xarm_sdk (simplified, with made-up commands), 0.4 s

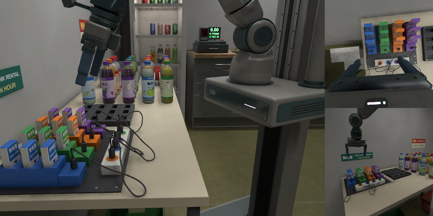R 637 83 257, 33 -13 -94, -38 -93 0, 110. Base. Camera 706 686 357, -38 -87 -30, -92 40 0
arm.set_servo_cartesian([636.7, 83.0, 257.4, -179.7, -20.5, -22.2])
arm.set_gripper_position(850)
base.move(0.0, 0.0, 0.0)

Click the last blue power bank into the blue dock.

finish()
